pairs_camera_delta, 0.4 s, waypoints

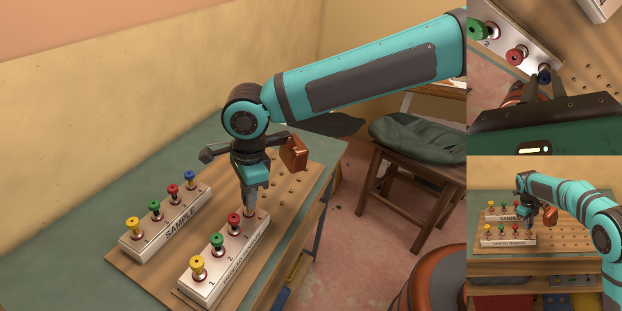R 35 100 637, 4 81 59, -31 -55 77, 25. Camera 1279, -4 -81 -59

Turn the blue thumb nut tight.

position x=+0 y=-1 z=-1 rotation rx=+0.7 ry=+12.5 rz=+9.1 grip=-25
